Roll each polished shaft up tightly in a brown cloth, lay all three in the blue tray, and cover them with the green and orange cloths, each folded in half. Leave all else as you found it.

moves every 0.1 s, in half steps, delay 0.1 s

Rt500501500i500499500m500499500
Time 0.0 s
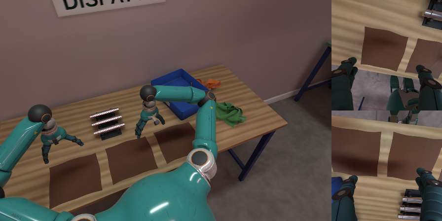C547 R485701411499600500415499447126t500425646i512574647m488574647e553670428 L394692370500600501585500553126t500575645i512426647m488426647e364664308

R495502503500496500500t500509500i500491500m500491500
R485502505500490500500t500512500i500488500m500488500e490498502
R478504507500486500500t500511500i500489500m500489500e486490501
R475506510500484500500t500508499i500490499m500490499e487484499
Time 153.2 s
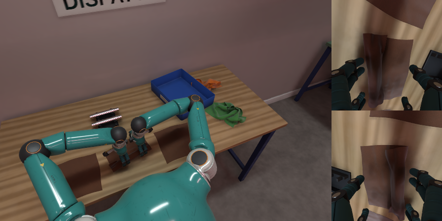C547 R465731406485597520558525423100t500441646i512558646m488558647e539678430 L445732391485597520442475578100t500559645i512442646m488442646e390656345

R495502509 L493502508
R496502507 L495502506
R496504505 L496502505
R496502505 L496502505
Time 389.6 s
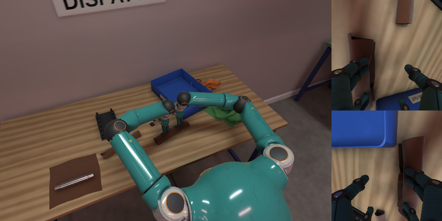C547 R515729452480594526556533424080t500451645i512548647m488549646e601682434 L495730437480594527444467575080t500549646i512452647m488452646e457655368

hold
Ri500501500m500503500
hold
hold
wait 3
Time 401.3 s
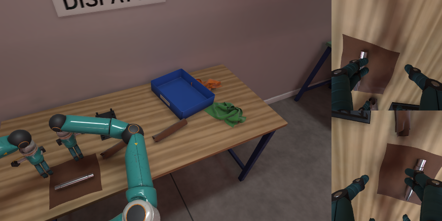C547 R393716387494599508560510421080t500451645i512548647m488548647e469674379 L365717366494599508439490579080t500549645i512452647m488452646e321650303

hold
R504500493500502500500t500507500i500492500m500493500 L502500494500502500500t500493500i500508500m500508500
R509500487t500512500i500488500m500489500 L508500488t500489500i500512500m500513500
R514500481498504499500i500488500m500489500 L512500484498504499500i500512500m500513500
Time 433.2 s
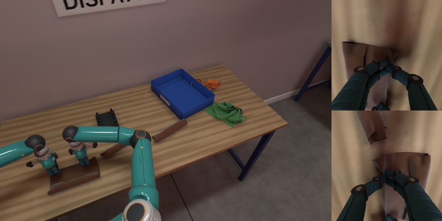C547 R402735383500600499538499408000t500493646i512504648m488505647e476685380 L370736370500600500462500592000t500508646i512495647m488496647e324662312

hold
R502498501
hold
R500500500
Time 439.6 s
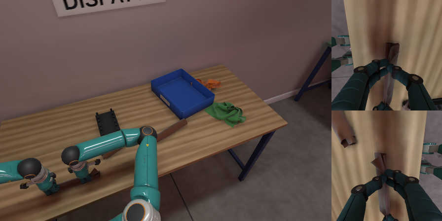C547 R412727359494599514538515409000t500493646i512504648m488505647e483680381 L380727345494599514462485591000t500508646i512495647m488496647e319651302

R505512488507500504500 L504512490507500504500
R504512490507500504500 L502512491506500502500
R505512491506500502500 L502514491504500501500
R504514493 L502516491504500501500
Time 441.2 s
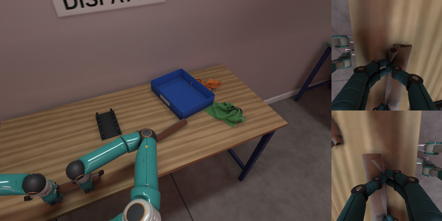C547 R415734352491598520537522410000t500493646i512504648m488505647e482684381 L383735338491598520463478590000t500508646i512495647m488496647e320653305

hold
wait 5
R503502497498500499500t500508496i500493497m500495498 L501502496498500499500t500493497i500505498m500506497
R504502493497500497500t500498498i500503499m500504499 L502502491496500499500t500502499i500495499m500495499
R504502493494500498500t500486499i500516499m500516500 L502502491494500498500t500514500i500484500m500483500
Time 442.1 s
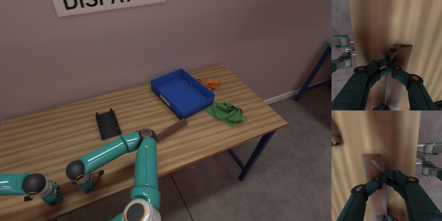C547 R415735352492598519538521410000t500492646i512504648m488505647e482684381 L383735338492598519463479591000t500508646i512495647m488496647e320653305

R504502493494500498500t500481500i500521499m500520500 L502502494494498498500t500518500i500480500m500479500
R504502490494500498500i500519500 L504502493495498496500t500516500i500483500m500482500
R504502490494500498500t500491500i500511500 L505502491494500498500
R502502491i500504500 L504502493i500496500
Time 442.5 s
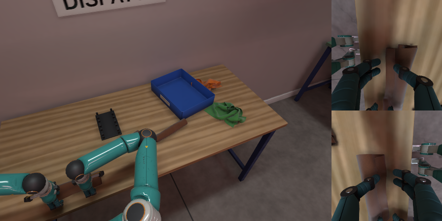C547 R416735350494599515538516409033t500474646i512524647m488524647e482685381 L383736336494599515462484591032t500526645i512476646m488476647e320653304

R504502493496500499500 L502502494496500499500t500501500
R504502493494500498500 L504502493494500498500
R504502493494500498500 L504500493494500498500
R502502491494500498500 L504500493497500497500
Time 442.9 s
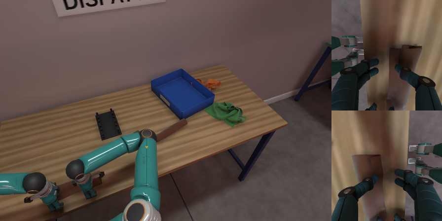C547 R417735348495599512538513408035t500473645i512525647m488525647e483685381 L384736334495599511462487592035t500527645i512475647m488474647e320654305

R502502491 L502502491497500497500
R502502494496500499500 L502504494494500498500
R502502494494500498500 L501504496494500498500
R501504496494500498500 L501504496494500498500
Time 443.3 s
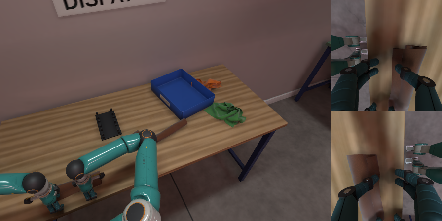C547 R417736346497600507538508408035t500473645i512525647m488525647e483686381 L385737333497600508462492592035t500527645i512475647m488474647e319655305

R502504494494500498500 L502504494494500498500
R504504493494500498500 L504504493494500498500
R504504493494500498500 L505504491494500498500
R504506490494500498500 L505506488494500498500
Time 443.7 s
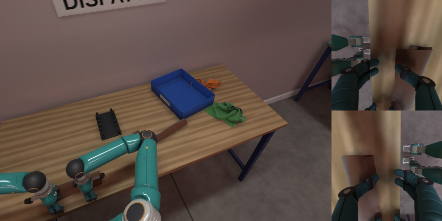C547 R418737345498600504538504408035t500473645i512525647m488525647e483687381 L385738331498600504462496592035t500527645i512475647m488474647e319655305

R506506487494500498500 L505506488494500498500
R506504487 L505504488
R505504488498500499500 L505504488497500500500
Re496494499
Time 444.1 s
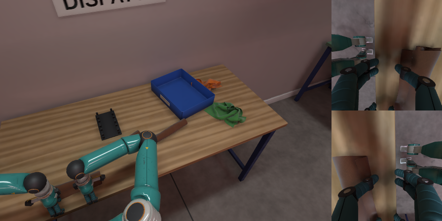C547 R419738342500600500538500408035t500473645i512525647m488525647e483688381 L387739328500600500462500592035t500527645i512475647m488474647e319657305

L500502497498500499500
L500500500
hold
hold
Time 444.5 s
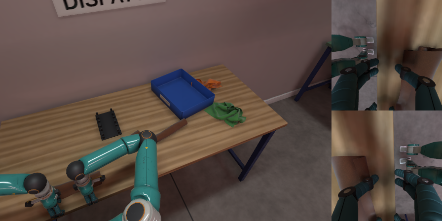C547 R419738342500600500539500408035t500473645i512525647m488525647e483687381 L387739328500600500462500592035t500527645i512475647m488474647e319657305

hold
R500490497t500492500i500509500m500509500 L501490498502500501500t500509500i500491500m500492500
R501480496t500483500i500517500m500517500 L503480497t500517500i500483500m500483500
R501472496502500501500t500479500i500521500m500521500 L503474497503500500500t500521500i500478500m500479500
R498472499504500501500i500516500 L501472498504500501500i500484500
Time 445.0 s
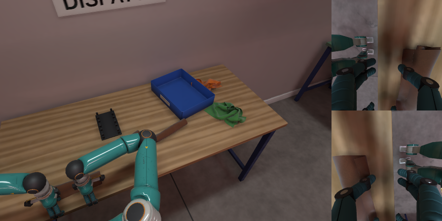C547 R419734341499600501539501408063t500459646i512539647m488539647e482685381 L387735328500600501462499592063t500541646i512461647m488461647e319655304

R498474499504500501500 L500472500
R499478502504500501500 L500476503503500503500
R494478510506500502500 L498478511506500502500
R487480518507500504500 L497480519507500504500e507478495
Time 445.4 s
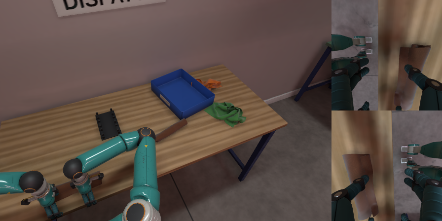C547 R419729342498600504539505408079t500451645i512548647m488547647e481681381 L387730329498600504462495592079t500549645i512453647m488452647e319651303

R482480527507500504500 L495482530507500504500
R478482534509500502500 L493484539507500504500
R474486538509502502500 L490486545509500502500
R474492538507500504500 L489490546509500502500
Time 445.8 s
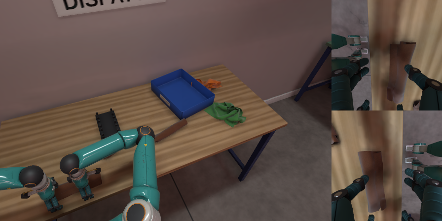C547 R415726348496599510538510408079t500451645i512548647m488547647e480679381 L386727335496599509462490592079t500549645i512452647m488452647e321649303

R477496535509500505500 L491494543509500502500
R480498535510500504500 L493498539509500505500
R481500531509500502500 L492500536509500505500
R482502529507500504500 L491502535510500504500
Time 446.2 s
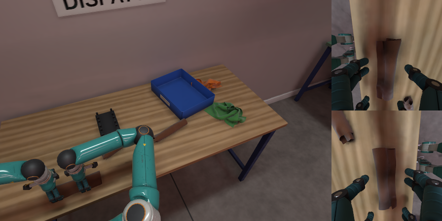C547 R409725357494598516538518409079t500451645i512548647m488547647e479678381 L384725346493598516462482591079t500549645i512452647m488452647e322649304

R482504529509500505500 L489504533509500502500
R483506528509500505500 L492506530507500504500
R486506525507500504500 L493506529507500504500
R487506523506500502500 L493506526506500502500
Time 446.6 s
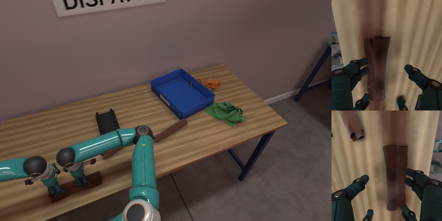C547 R406726362491597522537523410079t500451645i512548647m488547647e478679381 L382726352491597521463477590079t500549645i512452647m488452647e322650306

R487506521506500502500 L493506523506500502500
R488506516506500502500 L494506519506500502500e505498504
R494504510 L498504511
hold
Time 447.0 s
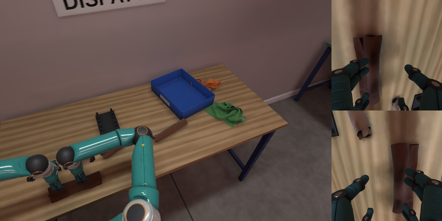C547 R403727367489596526537528411079t500451645i512548647m488547647e478679380 L380728357489596525463472589079t500549645i512452647m488452647e323651307

hold
hold
R501506498 L500506497
R500512497500498500500 L501512496
R500516497 L500516497
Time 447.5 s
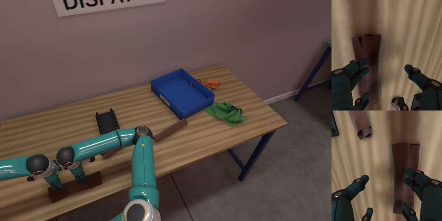C547 R403727366489596526537528411079t500451645i512548647m488547647e478680380 L380728357489596525463472589079t500549645i512452647m488452647e323651307

R500516500 L500516500500498500500
R500516503 L499516502
R498512506 L499512504
R498506506 L498506506
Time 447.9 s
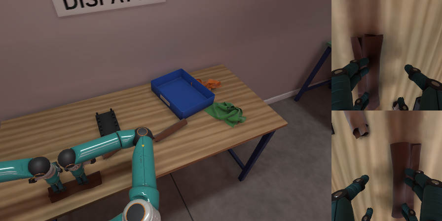C547 R403731367489596525537528411079t500451645i512548647m488547647e478682380 L380732357489596525462473588079t500549645i512452647m488452647e323653308

R498500506 L496500507
R496496507 L495496509503500500500
R495496509502500501500 L496494510
R495496512 L496496510
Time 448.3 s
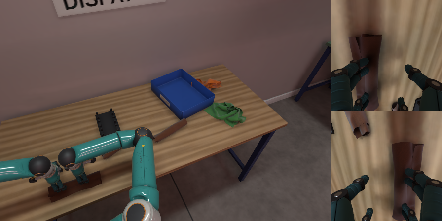C547 R403731368489596525537528411079t500451645i512548647m488547647e478682380 L380732358489596526462472588079t500549645i512452647m488452647e323654308

R497496513 L495496512
R494496513503500500500 L495496512502500501500
R494498513 L494496513
R494498513 L494498513502500501500
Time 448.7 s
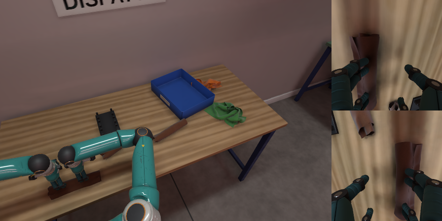C547 R401730371489596527537529412080t500451645i512548647m488548647e478681380 L379731361489596527463471588079t500549645i512452647m488452647e323654308

R495498514502500501500 L495498514
R495500514 L495498514502500501500
R494502516 L494500516
R494502516503500500500 L492500515503500500500
